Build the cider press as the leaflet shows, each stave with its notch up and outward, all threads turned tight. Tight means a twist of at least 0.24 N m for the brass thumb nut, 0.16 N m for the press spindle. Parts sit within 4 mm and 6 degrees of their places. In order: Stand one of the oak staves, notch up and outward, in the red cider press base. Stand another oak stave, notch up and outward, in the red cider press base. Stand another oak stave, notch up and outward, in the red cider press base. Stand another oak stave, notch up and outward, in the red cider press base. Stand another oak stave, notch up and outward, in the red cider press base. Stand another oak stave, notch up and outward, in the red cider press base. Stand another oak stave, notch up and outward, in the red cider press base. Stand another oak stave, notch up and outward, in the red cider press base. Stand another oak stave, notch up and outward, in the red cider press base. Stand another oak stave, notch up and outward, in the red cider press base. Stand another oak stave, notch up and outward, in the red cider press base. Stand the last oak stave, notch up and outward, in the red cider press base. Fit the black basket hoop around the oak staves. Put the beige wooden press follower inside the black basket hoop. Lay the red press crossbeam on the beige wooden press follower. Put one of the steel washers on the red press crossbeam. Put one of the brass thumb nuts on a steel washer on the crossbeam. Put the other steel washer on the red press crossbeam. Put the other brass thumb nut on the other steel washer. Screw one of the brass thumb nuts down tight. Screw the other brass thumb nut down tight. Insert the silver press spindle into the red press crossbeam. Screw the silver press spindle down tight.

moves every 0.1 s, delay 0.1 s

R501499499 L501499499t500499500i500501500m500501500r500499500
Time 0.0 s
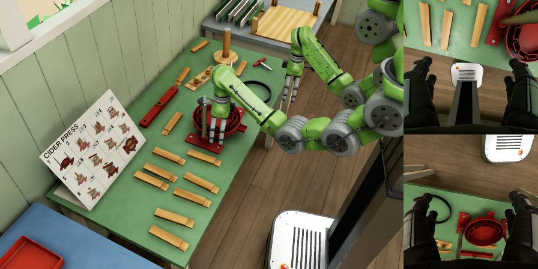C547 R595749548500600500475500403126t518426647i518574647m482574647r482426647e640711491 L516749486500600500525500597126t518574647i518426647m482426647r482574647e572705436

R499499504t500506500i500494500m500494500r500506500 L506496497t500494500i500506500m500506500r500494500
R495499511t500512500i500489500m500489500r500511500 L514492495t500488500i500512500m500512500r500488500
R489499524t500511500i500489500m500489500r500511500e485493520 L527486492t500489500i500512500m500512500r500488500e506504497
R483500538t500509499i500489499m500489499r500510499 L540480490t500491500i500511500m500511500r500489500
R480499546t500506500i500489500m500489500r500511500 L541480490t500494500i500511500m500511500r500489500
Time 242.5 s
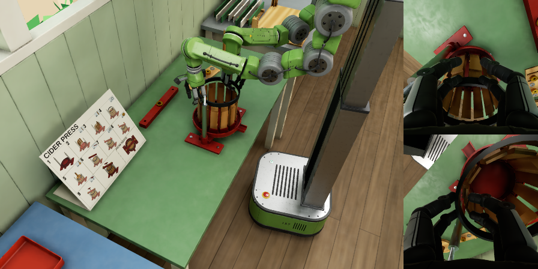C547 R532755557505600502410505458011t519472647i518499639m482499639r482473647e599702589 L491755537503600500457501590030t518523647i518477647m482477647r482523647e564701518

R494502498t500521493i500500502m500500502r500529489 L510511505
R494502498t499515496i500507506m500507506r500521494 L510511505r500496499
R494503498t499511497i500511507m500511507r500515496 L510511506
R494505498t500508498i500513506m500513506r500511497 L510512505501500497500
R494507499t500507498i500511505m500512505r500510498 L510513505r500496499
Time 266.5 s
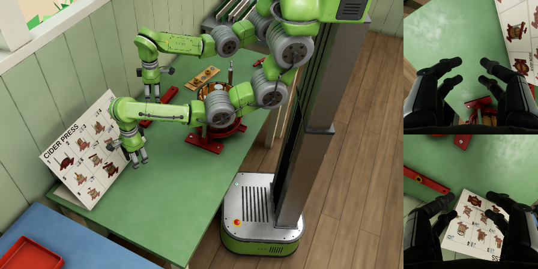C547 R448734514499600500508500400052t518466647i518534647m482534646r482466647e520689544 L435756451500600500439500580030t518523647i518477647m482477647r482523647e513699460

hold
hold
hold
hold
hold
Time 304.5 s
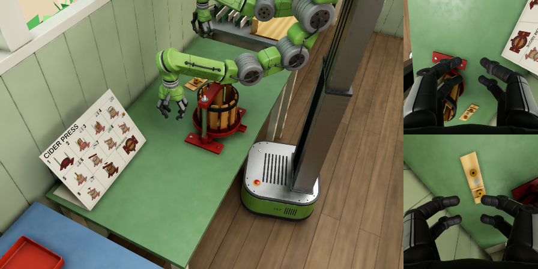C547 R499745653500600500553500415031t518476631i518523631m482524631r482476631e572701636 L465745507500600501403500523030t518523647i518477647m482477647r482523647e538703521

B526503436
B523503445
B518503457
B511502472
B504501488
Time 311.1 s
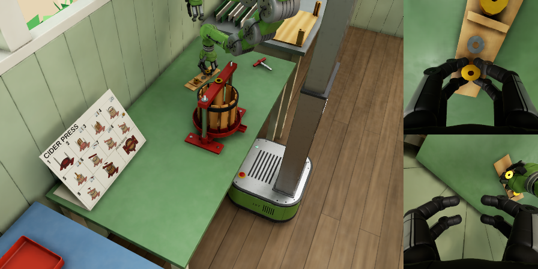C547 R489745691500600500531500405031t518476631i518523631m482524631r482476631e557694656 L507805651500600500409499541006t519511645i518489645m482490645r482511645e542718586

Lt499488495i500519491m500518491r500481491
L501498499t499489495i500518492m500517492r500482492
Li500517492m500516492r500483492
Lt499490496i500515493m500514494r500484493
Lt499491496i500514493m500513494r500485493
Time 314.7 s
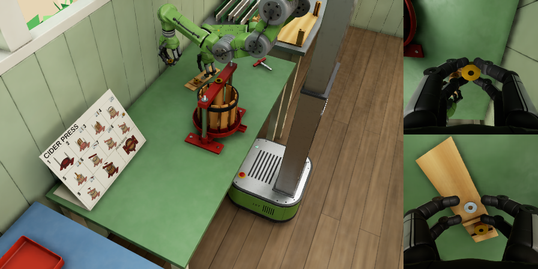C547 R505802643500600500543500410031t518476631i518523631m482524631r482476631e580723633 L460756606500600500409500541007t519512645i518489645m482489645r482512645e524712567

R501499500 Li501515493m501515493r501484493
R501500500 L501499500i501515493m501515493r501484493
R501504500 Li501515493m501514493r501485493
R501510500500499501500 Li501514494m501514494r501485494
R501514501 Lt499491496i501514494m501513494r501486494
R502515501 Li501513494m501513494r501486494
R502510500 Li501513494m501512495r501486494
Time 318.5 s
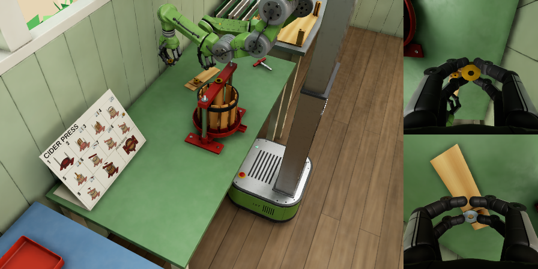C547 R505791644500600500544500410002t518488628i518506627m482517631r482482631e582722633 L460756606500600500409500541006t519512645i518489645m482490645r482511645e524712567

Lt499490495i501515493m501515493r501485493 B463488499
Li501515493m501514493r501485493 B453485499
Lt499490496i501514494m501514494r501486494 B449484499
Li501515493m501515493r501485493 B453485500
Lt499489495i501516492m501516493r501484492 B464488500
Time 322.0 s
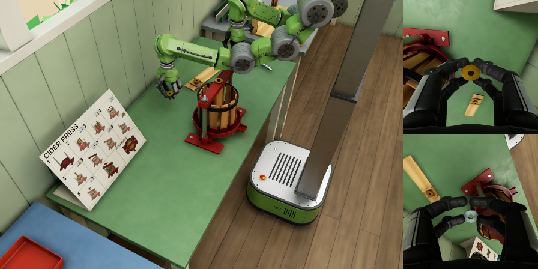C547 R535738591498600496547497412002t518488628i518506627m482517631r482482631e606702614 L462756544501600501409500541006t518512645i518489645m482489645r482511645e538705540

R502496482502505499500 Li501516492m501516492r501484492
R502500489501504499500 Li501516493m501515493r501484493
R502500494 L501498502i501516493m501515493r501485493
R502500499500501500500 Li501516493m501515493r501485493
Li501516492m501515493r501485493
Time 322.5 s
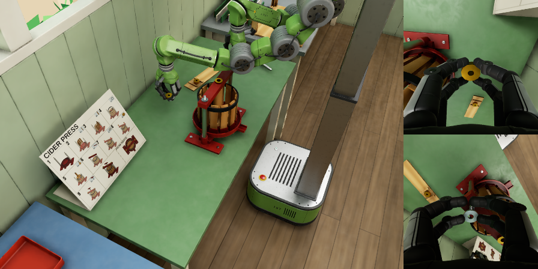C547 R535736582500600500540500408002t518488628i518506627m482517631r482482631e603699609 L462756543500600500409500541006t518512645i518489645m482489645r482511645e538705539

Lt499490495i501516492m501515493r501485493
Li501516492m501515493r501485493
Li501516493m501516493r501484493
Lt499488495i501517492m501517492r501483492
R502500501 L502498501t499487494i501518491m501518491r501482491
Li501518491m501518491r501482491
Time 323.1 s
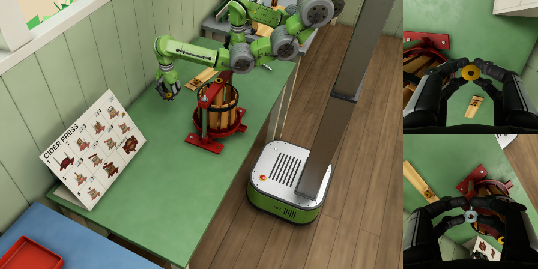C547 R535736582500600500539500408002t518488628i518506627m482517631r482482631e603699609 L461756543500600500409500541006t518512645i518489645m482489645r482511645e538704539

L502498501i501518491m501518491r501482491
R502499501 Li501518491m501518491r501482491
Li501518492m501517492r501482492
Li501518492m501517492r501482492
Li501518492m501517492r501482492
R502499500 Lt499488495i501517492m501517492r501483492
R503499500500500499500 Li501517492m501517492r501483492
R503500500e500493500 Li501517492m501517492r501483492e499500500
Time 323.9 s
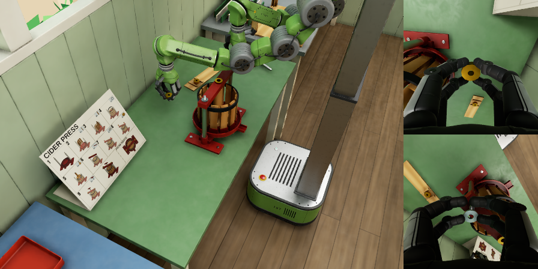C547 R535736582500600500539500408002t518488628i518506627m482517631r482482631e603699609 L462756543500600500409500541006t518512645i518489645m482489645r482511645e538705539

R503501500 Lt499489495i501516493m501516493r501484493
R503503500 Lt499490495i501515493m501515493r501485493
R502505500500500500500 Li501514494m501514494r501486494
R501506500e499499500 Lt499491496i501514494m501513494r501486494e499500500
R501505501 Lt499490496i501514494m501514494r501486494
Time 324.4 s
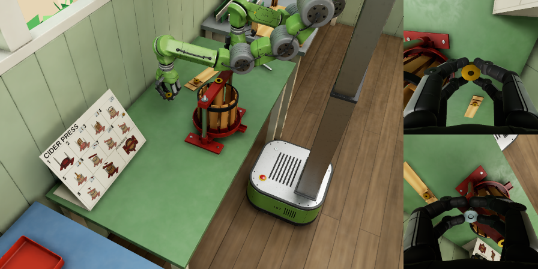C547 R536738582501600500539500408002t518488628i518506627m482517631r482482631e604698609 L462756543500600500409500541006t518512645i518489645m482489645r482511645e538705539

R502503501 Li501515493m501515493r501485493
Li501515493m501514493r501486493
Li501514494m501514494r501486494
Lt499491496i501513494m501513494r501487494
Li501513494m501513495r501487495
Li501513494m501512495r501488495
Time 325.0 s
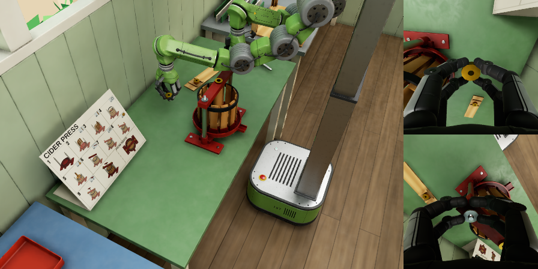C547 R536739582501600500539500408002t518488628i518506627m482518631r482482631e604698609 L462756543500600500409500541007t518512645i518489645m482489645r482511645e538705539

R502501501 Li501513494m501512495r501488495
R502503501 Li501512494m501512494r501488494
R502506501 Li501512495m501512495r501488495
R501506501i500501500 Lt499492496i501512495m501512495r501488495
Rt500496501i500506502m500495497r500505497 Lt499491496i501513494m501513494r501487494
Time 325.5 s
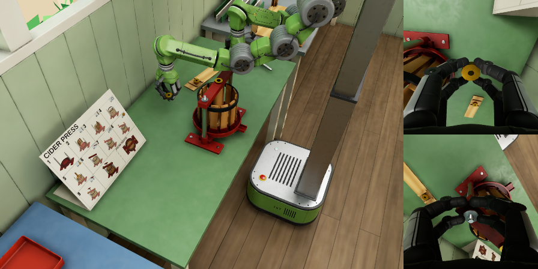C547 R536741582501600500539500408002t518488628i518506627m482518631r482482631e604699609 L462756543500600500409500541007t518512645i518489645m482489645r482511645e538705539

R502499500t500491502i500513504m500502499r500499499 Li501514494m501513494r501487494
R502497500t500490503i500516504m500506500r500495500 Lt499490495i501515493m501515493r501485493
R502495501t500492502m500506500r500494500 Li501515493m501515493r501485493
R501489501 Lt499489495i501516493m501515493r501484493
R501484500i500503500r500498500e498484499 Lt499488495i501517492m501517492r501483492e499500500
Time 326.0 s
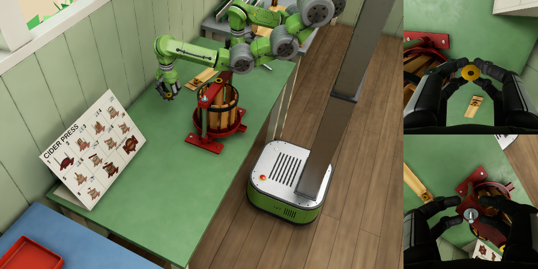C547 R536740582501600500539500408028t518477631i518521631m482522631r482478631e604699609 L462756543500600500409500541007t518512645i518489645m482489645r482511645e538705539

R502484500e498482499 Lt499487494i501518491m501518491r501482491e499501500
R502488500 Li501518491m501518491r501482491
R502494501 Lt499488495i501518492m501517492r501483492
Li501517492m501517492r501483492
Lt499489495i501517492m501516493r501484493
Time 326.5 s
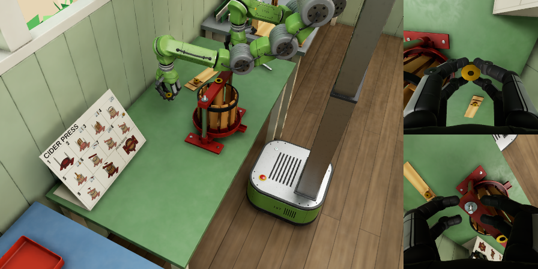C547 R536734582501600500539500408031t518476631i518523631m482524631r482476631e604693609 L462756543500600500409500541006t518511645i518489645m482489645r482511645e538705539

Li501516492m501516493r501485493
Ri500501501m500501501r500499501 Lt499490495i501515493m501515493r501485493
Rt500493508i500508508m500508508r500492508 Li501515493m501515493r501485493
Rt500477515i500525516m500525516r500475516 Li501515493m501515493r501485493
Rt500464515i500538515m500538515r500462515 Li501515493m501515493r501485493
Rt500460508i500541508m500540508r500460508 Li501515493m501515493r501485493
Rt500472501i500528501m500527501r500473501 Li501515493m501515493r501485493
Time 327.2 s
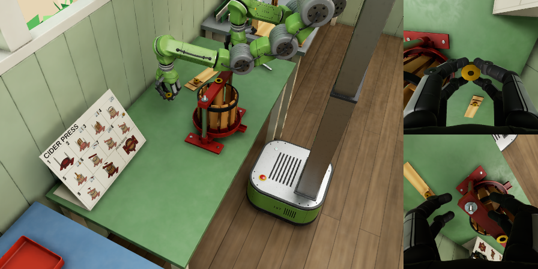C547 R536734582501600500539500408075t518455646i518546646m482547646r482453646e604694609 L462756543500600500409500541006t518512645i518489645m482489645r482511645e538705539

Rt500485498 Li501515493m501515493r501485493
Rm500504499r500496499 Li501515493m501515493r501485493
Li501515493m501515493r501485493
Rt500507500i500496500m500496500r500503500 Lt499489495i501517492m501517493r501484493
Rt500513501i500490500m500491500r500509500 Li501517492m501517492r501483492
R502501503t500513500i500489500m500489500r500511500 Li501517492m501517492r501484492
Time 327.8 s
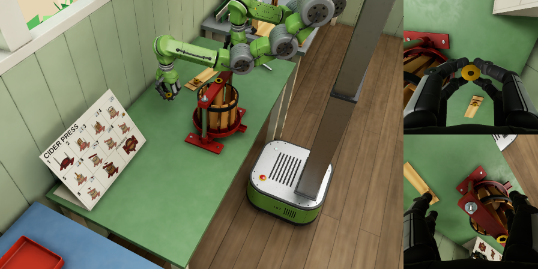C547 R536734582501600500539500408126t518427646i518573647m482573647r482427647e604694609 L462756543500600500409500541006t518512645i518489645m482489645r482511645e538705539

R505504510501500499500t500509499i500490499m500490499r500511499 Li501517492m501516492r501484493
R510510521t500505499i500490499m500490499r500510499 Li501516492m501516492r501484493
R515520536501500498500t500504500i500489500m500490500r500511500 Li501516492m501516493r501484493
R520529548501500497500t500504500i500488500m500488500r500512500 Li501516492m501516493r501484493
R522535555502499496500t500505500i500488500m500488500r500512500 Li501516493m501516493r501484493
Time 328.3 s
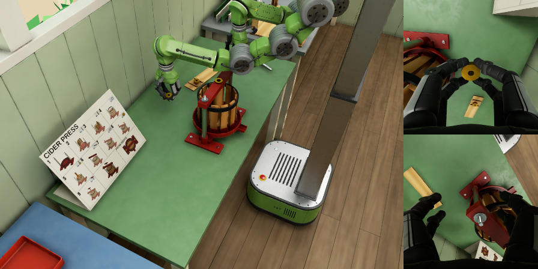C547 R539739590503600501539500408097t518443646i518556646m482556647r482444646e609697614 L462756543500600500409500541006t518512645i518489645m482489645r482511645e538705539

R521536556502499496500t500507500i500488500m500489500r500512500 Li501516493m501516493r501484493
R516536555502500496500t500508500i500488500m500488500r500512500 Li501516493m501516493r501484493
R506537553502500496500t500509500i500488500m500488500r500512500 Li501516493m501516493r501484493
R490536549503500497500t500509500i500488500m500488500r500512500 Li501516493m501516493r501485493
R475536546503499497500t500509500i500495500m500495500r500505500 Li501516493m501515493r501485493
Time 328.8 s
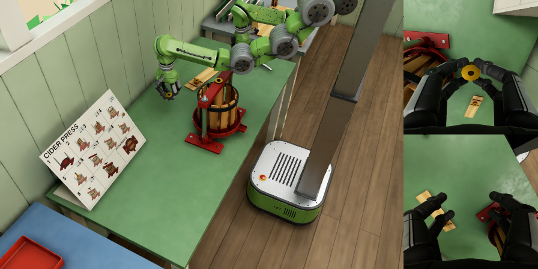C547 R547759620510599503540499408069t518453646i518538647m482539647r482462647e618706623 L462756543500600500409500541006t518512645i518489645m482489645r482511645e538705539

R465535544502499497500t500510500i500495500m500495500r500505500 Li501516493m501515493r501485493
R460535543502500497500t500512500m500496500 Li501516493m501515493r501485493
R461533542503500498500t500502500i500493499m500493499r500507499 Li501516493m501515493r501485493
R465528537502500499500t500501500i500499500m500499500r500501500 Li501516493m501515493r501485493
R475519527502500500500t500501500m500499500 Li501516493m501515493r501485493
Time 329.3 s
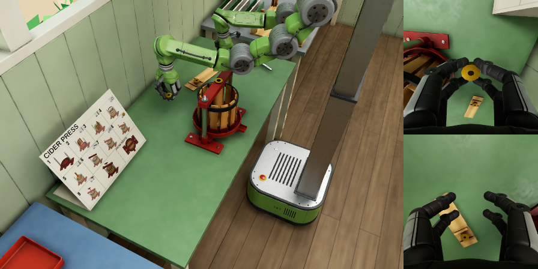C547 R530779644518598507540499409046t518468646i518529647m482530647r482471647e595706630 L461756543500600500409500541006t518512645i518489645m482489645r482511645e538705539

R484511516t500506499i500496499m500495499r500504499 Li501516493m501516493r501485493
R493504507t500503500i500501500m500501500r500499500 Li501516493m501516493r501485493
Rt500502500 Li501516493m501515493r501485493
Li501516493m501515493r501485493
Li501516493m501515493r501485493
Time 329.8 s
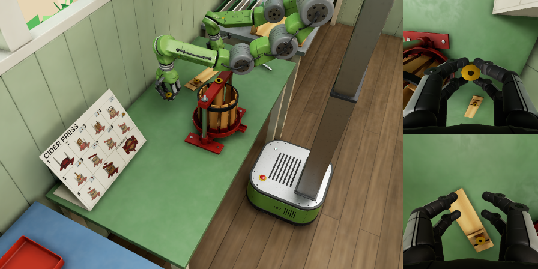C547 R522785652519598508540500409042t518470646i518528646m482528646r482472646e584703634 L462756543500600500409500541006t518512645i518489645m482489645r482511645e538706539

R501499500500500500500 Li501516493m501515493r501485493
Li501516493m501515493r501485493
Li501516493m501516493r501485493 B503500507
Li501516493m501516493r501485493 B511499523
Li501516493m501515493r501485493 B520498541
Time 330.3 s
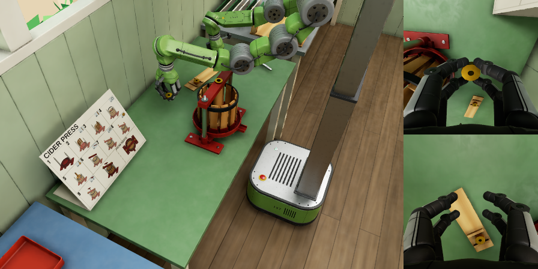C547 R521785651519598509541500409043t518471646i518529646m482529646r482471646e583703634 L462756542500600500409500541006t518512645i518489645m482489645r482511645e538705539

Li501516493m501515493r501485493 B527498553
Li501516493m501515493r501485493 B528498555
Li501516492m501515492r501485493 B525498549
Li501516492m501515492r501485493 B517498535
Li501516493m501515493r501485493 B507500516
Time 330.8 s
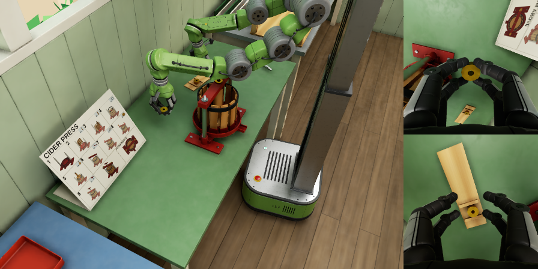C547 R497786636517598512556500417043t518471646i518529646m482529646r482471646e562702630 L457757518501600500403501524006t518512645i518489645m482489645r482511645e534705528

Li501516493m501516493r501484493
Lt499488495i501518492m501517492r501483492
Li501518492m501518492r501483492
Li501517492m501517492r501483492
Li501517492m501516493r501484493
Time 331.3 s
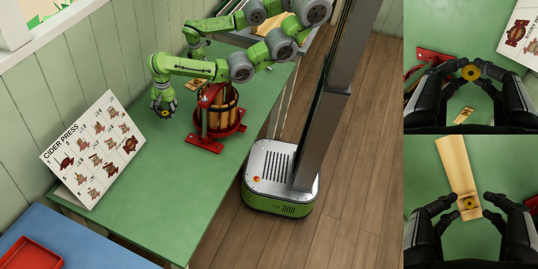C547 R496784632516598512559501419043t518471646i518529646m482529646r482471646e560703628 L460755513500600500402500521006t518512645i518489645m482489645r482511645e534706526

Lt499489495i501515493m501515493r501485493
Lt499490495i501514493m501514494r501486494
Li501514494m501513494r501487494
Lt499491496i501513494m501513494r501487494
R502499501500499500500 Li501514494m501514494r501486494
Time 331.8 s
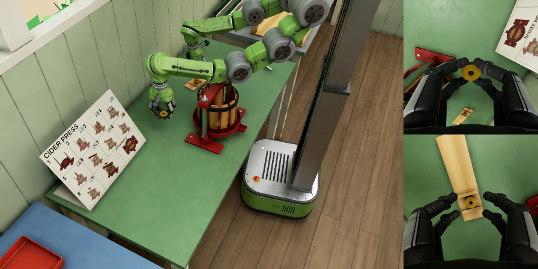C547 R494785633517598512559500419043t518471646i518529646m482529646r482471646e559703629 L458756514500600500402500521006t518512645i518489645m482489645r482511645e534706526

R500504501500494500500 Lt500489495i501515492m501515493r501485493
R499509502499486501500 Li501516492m501515493r501485493
R500516503499476501500 Li501515493m501515493r501485493
R500521504500470501500 Li501515493m501515493r501485493
R500518503500473500500 Lt499489495i501516493m501515493r501484493
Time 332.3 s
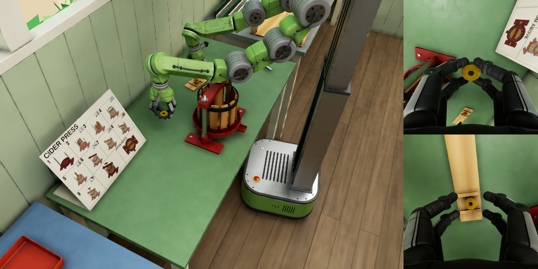C547 R494789634513598515574500433043t518471646i518529646m482529646r482471646e560704628 L458756514500600500402500521006t519512645i518489645m482489645r482511645e534705526

R500511502500481500500 Li501516493m501516493r501484493
R501505501500490501500 Li501516493m501516493r501484493
Li501516493m501515493r501484493
Li501516493m501515493r501485493
Li501516493m501515493r501485493
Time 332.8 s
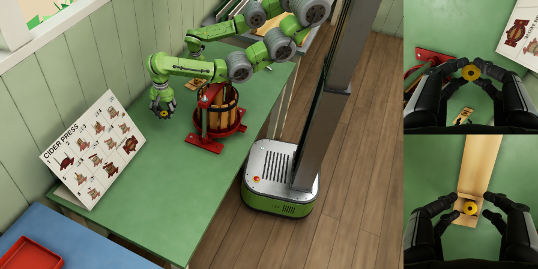C547 R493795634508598518591500458043t518471646i518529646m482529647r482471646e561706628 L458756514500600500402500521006t519512645i518489645m482489645r482511645e534705526

R501499501 Lt499490495i501515492m501515493r501485493
Li501515492m501515493r501485493
R501502501e498505500 Li501515493m501515493r501485493e497503500
R501506501 Lt499488495i501517492m501517492r501483492
R501512501 Lt499486494i501520491m501519491r501480491
R500516501 Lt499486493i501520490m501520490r501480490
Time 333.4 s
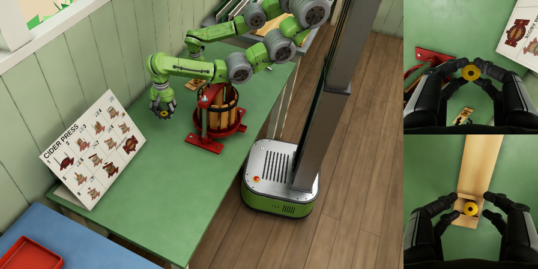C547 R493797634508598518591500458043t518471646i518529646m482529647r482471646e560707628 L458756514500600500402500521006t519511645i518489645m482489645r482511645e534707526

R501517501t500505500i500495500m500495500r500505500 Li502520490m502519490r502480490
R501511500t500511500i500489500m500489500r500511500 Lt499488494i502518491m502518491r502482491
R502506500t500511500i500488500m500488500r500512500 Lt499489495i502517492m502517492r502483492
Rt500502499i500497499m500496499r500503499 Li502517492m502516492r502484492
R502500501t500506498i500489496m500487496r500512496 Li502517492m502516492r502484492
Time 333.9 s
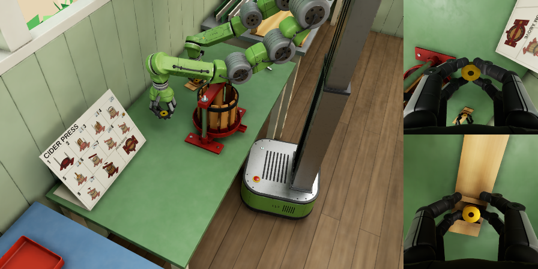C547 R492804634508598518590500457025t518480646i518521647m482523647r482478647e556706627 L458756514500600500402500521006t519511645i518489645m482489645r482511645e534707526

Rt500513494i500479491m500476490r500524490 Li502516492m502516493r502484492
Rt500519491i500472486m500469485r500532485 Lt499489495i502516493m502516493r502484493
Rt500514493i500480490 Li502516493m502516493r502484493
Rt500507497i500490495m500470486r500530486 Lt499490495i502516493m502516493r502485493
Ri500491496 Li502516493m502515493r502485493
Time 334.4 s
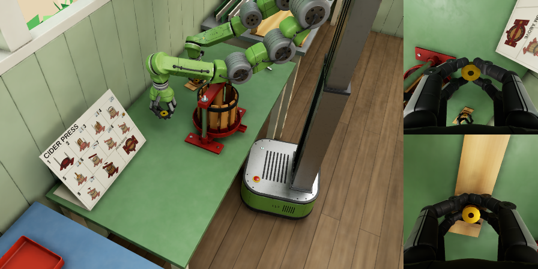C547 R492804634508598518591500458000t518492641i518503639m482521646r482480646e556706627 L458756514500600500402500521006t519511645i518489645m482489645r482511645e534707526

Li502516493m502515493r502485493
Rt500504498i500494497m500474488r500526488 Li502516493m502515493r502485493
Rt500497501i500504502m500483494r500517494 Li502517492m502516492r502484492
Rt500490503i500513505m500493498r500507498 Lt499489495i502517492m502516492r502484492
Rt500488504i500517506m500498500r500502500 Li502517492m502517492r502484492
Rt500495502i500508503m500491498r500509498 Li502517492m502517492r502483492
Rt500509497i500489495m500478492r500522492 Li502517492m502517492r502483492
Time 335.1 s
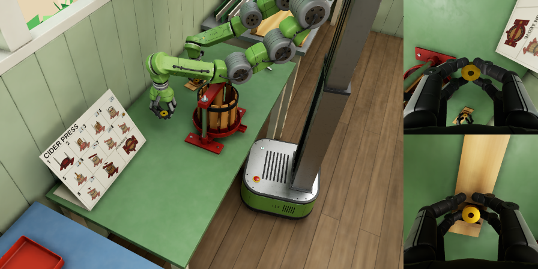C547 R492804634508598518591500457013t518483644i518513644m482522646r482478646e556706627 L458756514500600500402500521006t519511645i518489645m482489645r482511645e534707526

Rt500518492i500476487m500469485r500531485 Li502517492m502517492r502484492
Ri500478489 Li502517492m502516492r502484492
Rt500508497i500489495m500470486r500530486 Li502517492m502516492r502484492
Rt500499501i500500501m500479492r500521492 Li502517492m502516493r502484493
Rt500493503i500510505m500489497r500511497 Li502517492m502516493r502484493
Rt500487504i500517506m500498500r500502500 Li502517492m502517492r502484492
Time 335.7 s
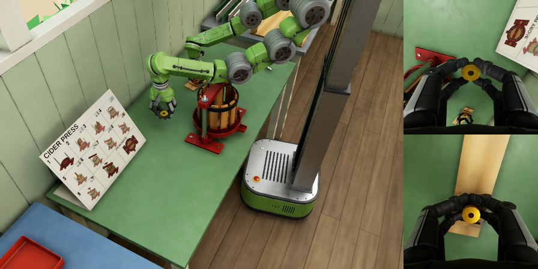C547 R492804634508598518591500458000t518491642i518503639m482521646r482479646e556706627 L458756514500600500402500521006t519511645i518489645m482489645r482511645e534707526

R502497501t500490503i500514505m500496499r500504499 Li502517492m502517492r502484492
R502491501t500503499i500496498m500483494r500517494 Li502517492m502516492r502484492
R502482501498500501500t500516493i500479489m500471487r500528487 Li502517492m502516492r502484492
R502467501493500503500t500518492i500476487m500469485r500531485 Li502517492m502516492r502484492
R503459502490500505500t500511495i500485492m500470486r500530486 Li502517492m502517492r502484492
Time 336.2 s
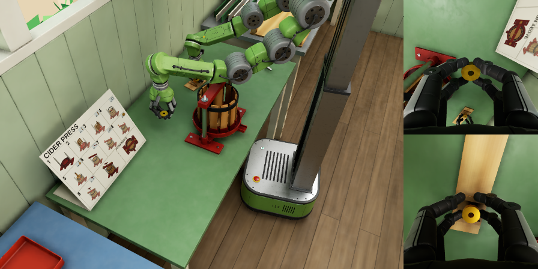C547 R492801634508598517590500457004t518488643i518508641m482521646r482479646e559707628 L458756514500600500402500521006t519511645i518489645m482489645r482511645e534707526

R502463502488500505500t500502500i500497500m500475490r500524490 Li502517492m502517492r502483492
R502474502490500504500t500495502i500506504m500485495r500515495 Li502518492m502517492r502483492
R501486501494500502500t500488504i500515506m500495499r500505499 Li502518492m502517492r502483492
Ri500515505m500496499r500504499 Li502517492m502517492r502483492
Rt500501499i500499499m500483494r500516494 Li502517492m502516493r502484493
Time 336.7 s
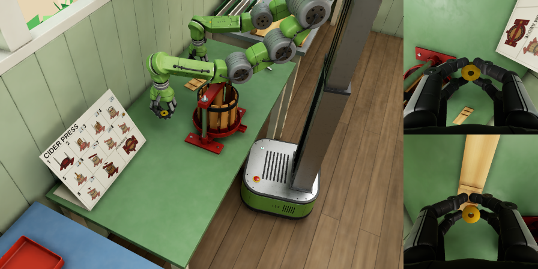C547 R493785634500600500591500457005t518487643i518508642m482521646r482479646e569710632 L459756514500600500402500521006t519511645i518489645m482489645r482511645e534706526

Rt500515494i500481491m500472487r500528487 Li502517492m502516493r502484493
R501499501t500517493i500477489m500469486r500531486 Li502517492m502516493r502484493
Ri500484492m500470486r500530486 Li502517492m502516492r502484492
Rt500501499i500497499m500476490r500524490 Li502516492m502516492r502484492
Rt500495502i500507503m500486495r500514495 Li502516492m502516492r502484492
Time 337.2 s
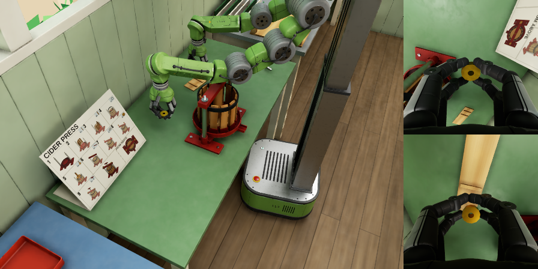C547 R493785634501600500590499457000t518492641i518503639m482521646r482479645e569710632 L458756514500600500402500521006t519511645i518489645m482489645r482511645e534707526

Rt500488504i500516506m500496499r500503499 Li502517492m502516493r502484493
Rt500488504i500516506m500498500r500502500 Li502517492m502516492r502484492
Rt500498501i500503502m500488497r500512497 Li502517492m502517492r502483492
Rt500512495i500485493m500476490r500524490 Li502517492m502516492r502484492
Rt500519492i500475487m500469485r500531485 Li502517492m502516492r502484492
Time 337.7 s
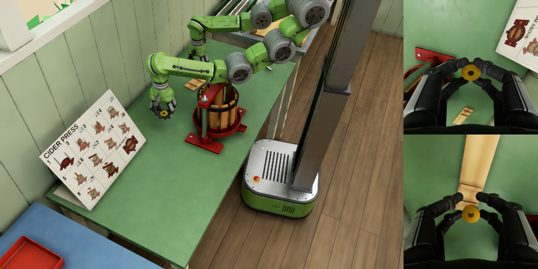C547 R492786634501600500590499457020t518480645i518517645m482522646r482478646e569710632 L458756514500600500402500521006t519511645i518489645m482489645r482511645e534706526

Rt500514494i500480490r500530486 Li502517492m502516492r502484492
Rt500505498i500492496m500472487r500528487 Li502517492m502516492r502483492
Rt500498501i500502502m500481493r500519493 Li502517492m502517492r502483492
Rt500491504i500512505m500491498r500509498 Li502517492m502517492r502483492
Rt500487505i500517507m500498500r500502500 Li502517492m502517492r502483492
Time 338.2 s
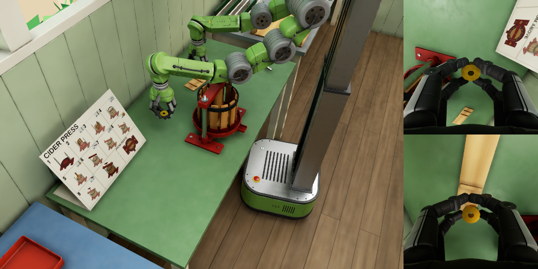C547 R493786634501600500590499457000t518490642i518504640m482521646r482479646e569710632 L458756514500600500402500521006t519511645i518489645m482490645r482511645e534707526

Rt500492503i500512504m500495499r500505499 Li502517492m502517492r502483492
Rt500505497i500494497m500482493r500518493 Li502517492m502517492r502483492
Rt500517492i500477488m500470486r500530486 Li502517492m502516493r502483493
Rt500517492i500477488m500469485r500531485 Li502517492m502516493r502483493
Rt500510496i500486493m500470486r500530486 Li502517492m502516492r502483492
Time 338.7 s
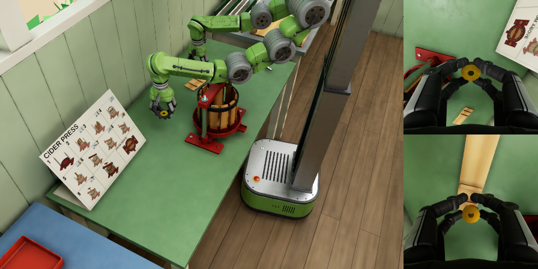C547 R493785634501600500590499457000t518491641i518504639m482521646r482479646e569710632 L458756514500600500402500521006t519511645i518489645m482489645r482511645e534706526

Rt500502500i500497500m500475490r500524490 Li503517492m503516492r503484492
Rt500495502i500506503m500485495r500515495 Li503516492m503516492r503484492
Rt500488504i500515506m500495499r500505499 Li503516492m503515493r503484492
Ri500515505m500496499r500503499 Li503516492m503516493r503484492
Rt500501500i500499500m500483494r500516494 Li503516492m503516493r503484492
Rt500514494i500481491m500472487r500528488 Li503516492m503516492r503484492
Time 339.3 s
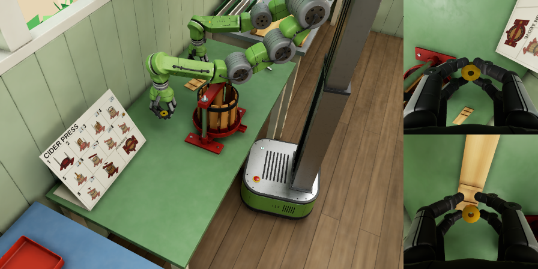C547 R493786634501600500590499457019t518481645i518516644m482522646r482478646e569710632 L458756514500600500402500521006t519511645i518489645m482489645r482511645e534707526

Rt500517493i500477489m500469486r500531486 Li503516492m503516492r503484492
Ri500484492m500470486 Li503517492m503516492r503484492
Rt500503499i500496498m500475489r500525489 Li503517492m503516492r503484492
Rt500496502i500505503m500484495r500516495 Li503517492m503516492r503483492
Rt500489504i500515506m500494499r500506499 Li503517492m503517492r503483492
Rt500488504i500517506m500498500r500502500 Li503517492m503517492r503483492
